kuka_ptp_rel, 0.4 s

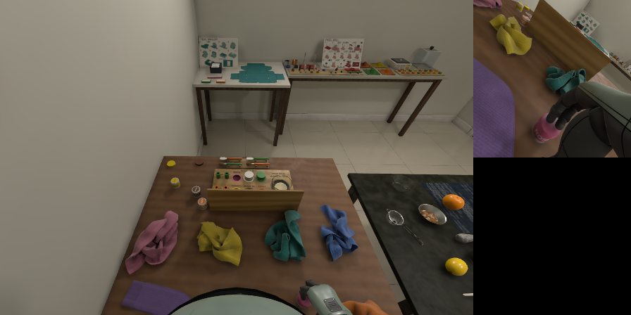R joints 80 -12 122 39 -105 -77, 251 -243 66, 1 0 -100, 99 17 1, 57, tips 19 18 149, 31 94 150, 8 94 150, -13 49 80. Torso joints 705. Base. Head 0 44. Camera 111 1 889, 72 0 -70, 0 -100 0

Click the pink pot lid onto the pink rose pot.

PTP_REL {A1 -0.44, A2 -0.31, A3 -3.60, A4 -0.70, A5 3.22, A6 -2.05}
GRIP(57.6)
SET_torso({t1 -1.0})
